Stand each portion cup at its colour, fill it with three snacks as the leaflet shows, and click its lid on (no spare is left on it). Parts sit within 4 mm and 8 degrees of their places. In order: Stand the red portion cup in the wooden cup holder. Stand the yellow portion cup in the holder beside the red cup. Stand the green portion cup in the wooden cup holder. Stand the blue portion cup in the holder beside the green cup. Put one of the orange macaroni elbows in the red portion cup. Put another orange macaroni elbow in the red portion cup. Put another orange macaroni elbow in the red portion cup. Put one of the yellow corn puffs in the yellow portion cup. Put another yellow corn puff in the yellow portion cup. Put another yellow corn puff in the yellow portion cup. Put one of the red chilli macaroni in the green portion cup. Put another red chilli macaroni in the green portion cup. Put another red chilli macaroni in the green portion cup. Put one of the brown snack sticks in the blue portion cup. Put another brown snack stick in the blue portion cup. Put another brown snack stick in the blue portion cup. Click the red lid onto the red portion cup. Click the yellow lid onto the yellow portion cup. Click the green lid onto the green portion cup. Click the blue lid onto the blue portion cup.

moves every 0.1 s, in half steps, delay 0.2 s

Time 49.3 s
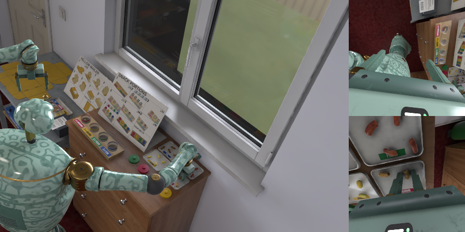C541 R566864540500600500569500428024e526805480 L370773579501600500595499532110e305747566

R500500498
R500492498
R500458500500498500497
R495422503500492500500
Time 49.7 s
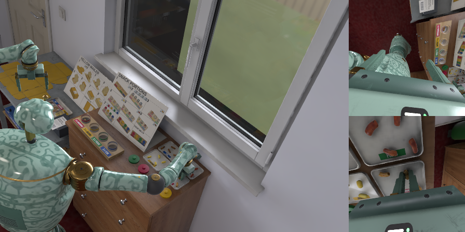C541 R566864540500600500569500428012e526805480 L370773579501600500595499532110e305747566

R466406519500480500500
R434412540500470500500
R405442557498464500500
R389474568498464500500e500482525
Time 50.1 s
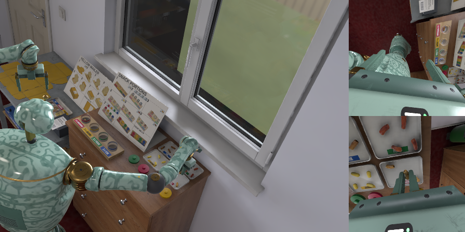C541 R563851542500600501574500433012e525802480 L370773579501600500595499532110e305747566

R382492572500464500500
R378498573500464502500
R376500571499462502500
R376500573500462502500
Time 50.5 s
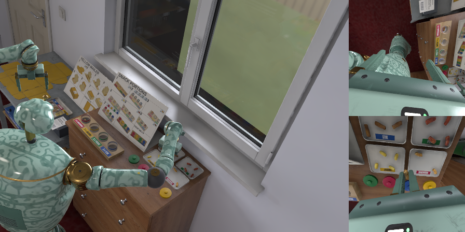C541 R541843555501600500589499454012e525798485 L370773579501600500595499532110e305747566

R376502573500464502500
R378500573500464502500
R378500573500464502500
R376500573500462502500
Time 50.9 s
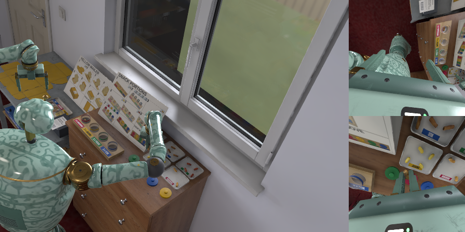C541 R516843570501600500598499480012e523796499 L370773579501600500595499532110e305747566

R376502573500462502500
R378502573500464502500
R376500573502464501500
R378500573502464501500
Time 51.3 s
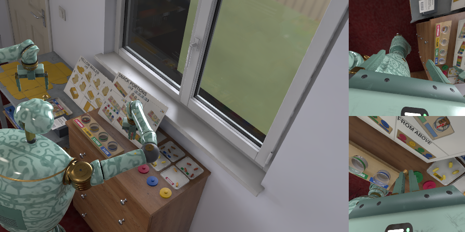C541 R491843585501600499600499506012e516794519 L370773579501600500595499532110e305747566

R376500573500462502500
R378502573500462502500
R378502573502464501500
R380502572502464501500
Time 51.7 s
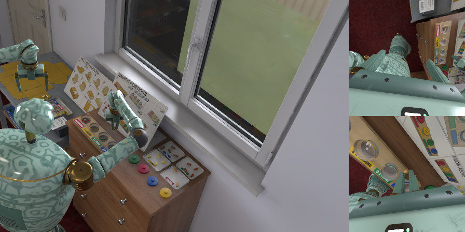C541 R462842603500600499593500536012e495793543 L370773579501600500595499532110e305747566

R380502570502464500500
R382502570502464500500
R394506562504472499500
R416510551504482501500
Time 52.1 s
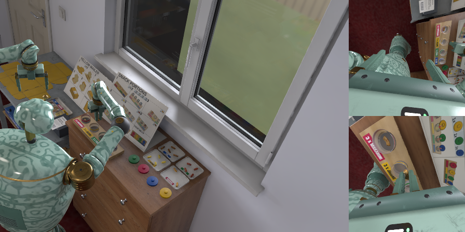C541 R437843618500600499581501559012e467792557 L370773579501600500595499532110e305747566

R452508529502490501500
hold
hold
hold
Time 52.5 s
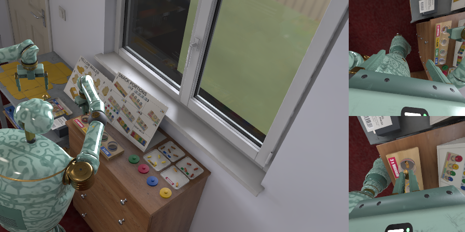C541 R422844626500600499573500568012e449794559 L369773579501600500595499532110e305747566

R502526501
R503552503
R505562503
R505552503
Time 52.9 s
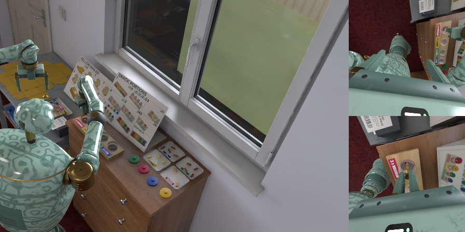C541 R422846627500600500573500568012e449795560 L369773579501600500595499532110e305747566

R502530501
hold
hold
hold
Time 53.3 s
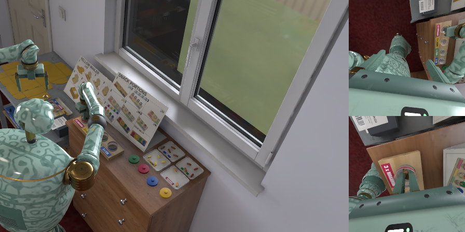C541 R423857627500600500573500568012e449801560 L370773579501600500595499532110e305747566

hold
hold
R500498498
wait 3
R500498498500500500510
R500498498500500500504
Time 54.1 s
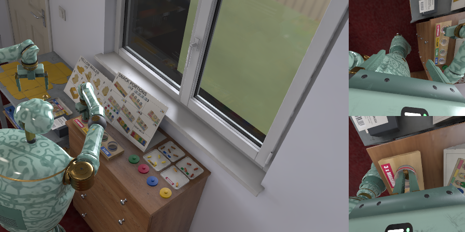C541 R423857627500600500573500568012e450801560 L370773579501600500595499532110e305747566

R500488498
R497472497
R501454489500502500500
R516438481500506500500
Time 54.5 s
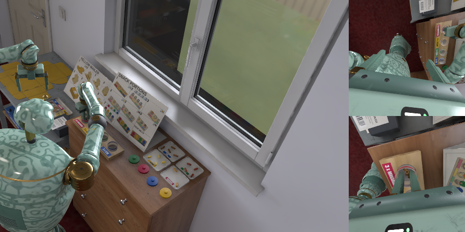C541 R423855627500600500573500568016e450801560 L370773579501600500595499532110e305747566

R545442466500512500500
R581460444500518500500
R605480426498520500500
R611492420498520500500e642500441
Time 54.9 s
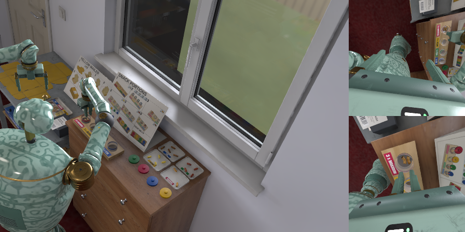C541 R429844622500600501577499564016e459793558 L369773579501600500595499532110e305747566

R611498420498522500500
R611500418498522500500
R611500418498522500500
R611500420498522500500
